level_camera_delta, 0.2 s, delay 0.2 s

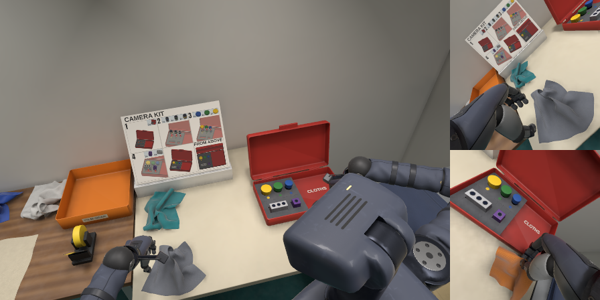R 362 881 700, 6 95 -30, -20 31 93, 0, tips 16 48 121, 17 62 126, 4 56 125, -12 52 121, -27 54 109. L -297 844 477, -1 100 3, 3 3 -100, 45, tips 15 -17 124, 21 -77 126, 4 -77 125, -13 -78 122, -28 -80 110. Base. Camera 977, -4 64 76, 100 7 0

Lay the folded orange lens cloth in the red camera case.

R494511532497501499500t504523487i503477491m501492496r500500500l500500500 L500500500t500500500i500501499m500501500r500500500l500500500 B500500500
